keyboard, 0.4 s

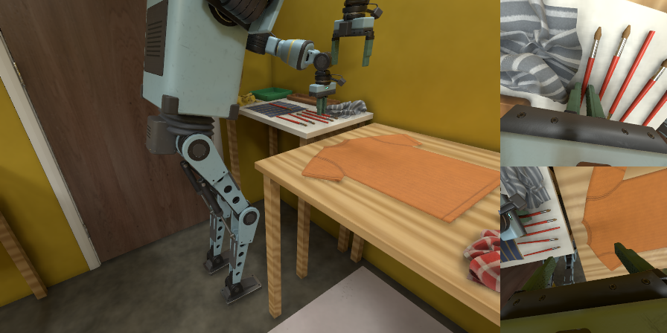R 316 89 905, 0 100 0, 53 0 -85, 110. L 293 312 1130, 0 100 0, -85 0 -53, 11. Base. Camera 1127, -3 44 90, 100 6 0

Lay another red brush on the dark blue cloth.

L> x5
